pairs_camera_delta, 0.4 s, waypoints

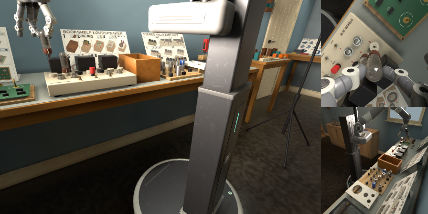R -500 -316 710, -2 91 41, -96 -14 26, 24, tips 0 -25 175, 30 95 177, 0 22 177, -30 94 176. Base. Camera 1086, 4 -91 -41

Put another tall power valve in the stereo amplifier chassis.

position x=+0 y=+57 z=+25 rotation rx=-0.2 ry=-0.4 rz=+0.7 grip=-14 thumb thumb_x=+0 thumb_y=+22 thumb_z=-8 index index_x=+0 index_y=+0 index_z=+0 middle middle_x=+0 middle_y=-33 middle_z=-15 | base forward=+0 left=+0 turn_left=+0.1
